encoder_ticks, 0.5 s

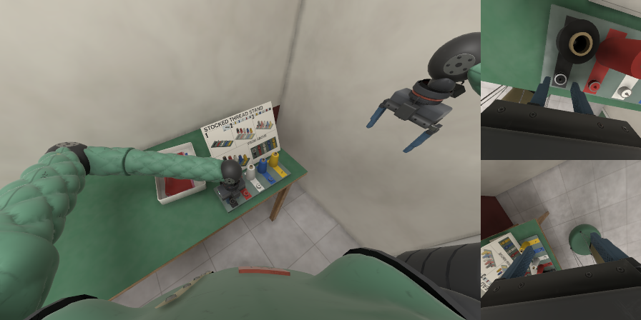R joints 95 99 -83 136 98 -99 110, 443 -515 412, 0 0 -100, -95 -30 0, 110. L joints 69 28 -103 124 61 -83 -55, 479 -26 61, 0 0 -100, 43 -90 0, 40. Torso joints 792. Base. Head -8 50. Camera 136 -16 746, 63 -9 -77, -14 -99 0
3134,3176,1102,3596,3163,926,3301,110,2828,2372,879,3463,2741,1109,1425,40,792,0,0,2048,1956,2616

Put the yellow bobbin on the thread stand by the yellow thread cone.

3134,3175,1102,3597,3163,925,3302,110,2890,2417,934,3521,2831,1069,1410,40,792,0,0,2048,1956,2616
